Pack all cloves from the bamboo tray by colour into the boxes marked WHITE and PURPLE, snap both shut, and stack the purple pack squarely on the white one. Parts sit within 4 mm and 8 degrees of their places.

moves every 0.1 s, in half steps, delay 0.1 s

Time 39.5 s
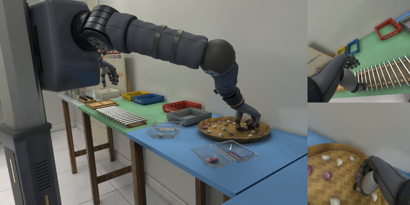C513 R593588486500600500597500524006t517531606i518561607m507544574r490540566l479539559e542508410 L440542571500600500434500425060t515490624i521416625m504416625r488415622l473413609e347490581

R498504499t501501499i501498499m500500498r500500498l500501499
R498496499t501503498i501497498m500500497r500500497l501500497
R498484499t500504499i500496499m500500497r500500497l501500497
R499466497m500500497r500500497l501501497
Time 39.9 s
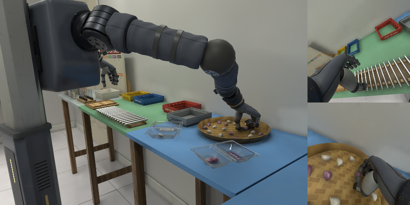C513 R592588486500600500597500524005t518532606i519560607m507544573r490540564l479539558e542508410 L440542571500600500434500425060t515490624i521416625m504416625r488415622l473413609e347490581

R495452491500496500500i501495498m500500497r500500497l500500498
R480446471500486500500t500504499m500500497r500500497l500500498
R464448447500476500500i501495498m500500497r500500497l500500498
R454464432500468500500
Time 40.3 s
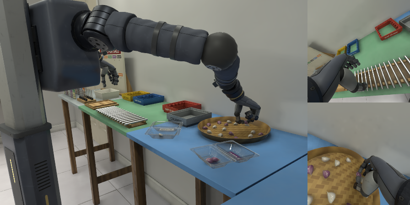C513 R591579483500600500596500529004t518533606i518559608m507544569r490540561l479539555e541503403 L440542571500600500434500425060t515490624i521416625m504416625r488415622l473413609e347490581

R451480428500466500500m500500497r500501498l500501498
R449490427499464502500
R449496427499464502500
R449500427500464500500i501495498m500501498r499501499l500501499
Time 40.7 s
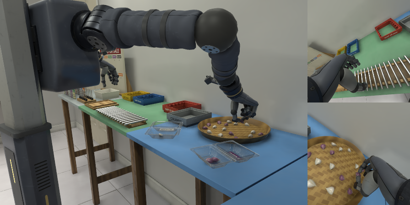C513 R580573467500600500586500552003t518534606i519558608m507544565r491541558l479540552e534491386 L440542571500600500434500425060t515490624i521416625m504416625r488415622l473413609e347490581

R449500427502464501500
R447500427501466503500
R450502430499466502500t500504498r500501499e461450465
R460502443499472502500
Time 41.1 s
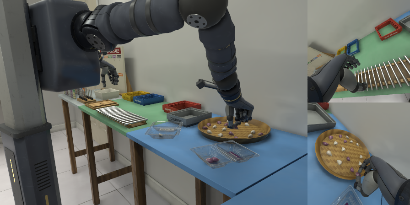C513 R569573451500600500569500573003t517534606i519558608m507545563r490541557l478541551e525478375 L440542571500600500434500425060t515490624i521416625m504416625r488415622l473413609e347490581

R469500456500478500500
R473500462500482500500
R474502465500484500500
R477502468500484500500
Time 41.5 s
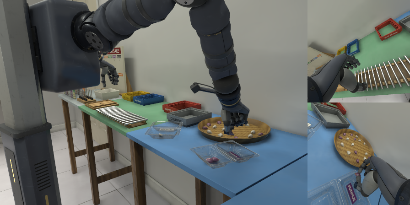C513 R561573440500600500554500584002t517534606i519557608m507545563r490542557l478541551e520468372 L440542571500600500434500425060t515490624i521416625m504416625r488415622l473413609e347490581

R480502471499486502500
R481504474499486502500
R479504473500486500500
R478504471500486500500
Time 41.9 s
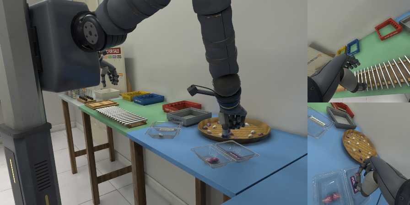C513 R557574434500600500544500590002t517534606i519557608m507545563r490542557l478541551e523458379 L440542571500600500434500425060t515490624i521416625m504416625r488415622l473413609e347490581

R468508458499480502500e511478525
R458516442499472502500e515482526
R463528445500474500500
R472538459500482500500
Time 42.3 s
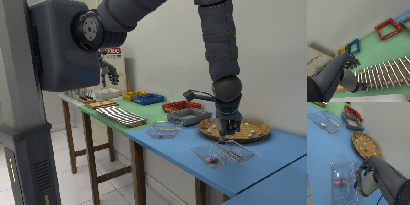C513 R550575425500600500530500595002t517534606i519557608m507545563r490542557l478541551e525453383 L440542571500600500434500425060t515490624i521416625m504416625r488415622l473413609e347490581

R484540478499490502500
R493534490500496500500
R500520500
R501506503500500500500t501504499i501495497
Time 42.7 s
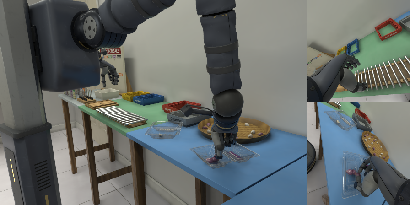C513 R546583419500600500521500598002t517534606i519557608m507545563r490542557l478541551e527460382 L440542571500600500434500425060t515490624i521416625m504416625r488415622l473413609e347490581

hold
R500500500
hold
hold
